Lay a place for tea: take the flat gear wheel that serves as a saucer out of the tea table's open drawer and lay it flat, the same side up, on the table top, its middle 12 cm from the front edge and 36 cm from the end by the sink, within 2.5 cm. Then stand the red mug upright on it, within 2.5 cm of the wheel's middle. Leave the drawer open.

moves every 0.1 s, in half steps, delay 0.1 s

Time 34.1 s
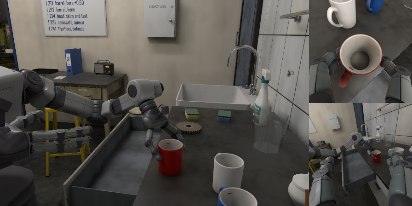C516 R450545362548507588587512452126t500425646i512574647m488574647e369609274 L512590416544573448423500436074t500546646i512455647m488455647e430590509

Lt500491499i500508499m500509499
Lt500476496i500519498m500519498
Lt500465492i500526495m500527496
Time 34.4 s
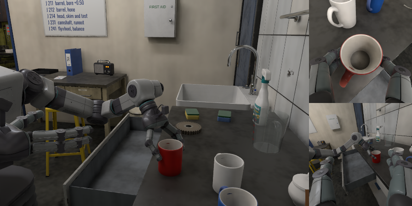C516 R450545362548507588587512452126t500425646i512574647m488574647e369609274 L512590416544573448423500436072t500546646i512457647m488456646e430590509

L498492501
L498476501t500463490i500530494m500530494
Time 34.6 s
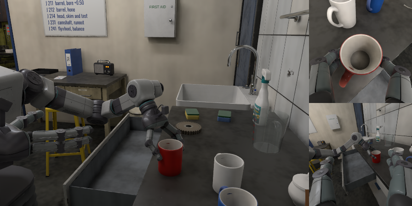C516 R450545362548507588587512452126t500425646i512574647m488574647e369609274 L512590416544573448423500436070t500544645i512457647m488457646e430590509

L498458501
L497444499
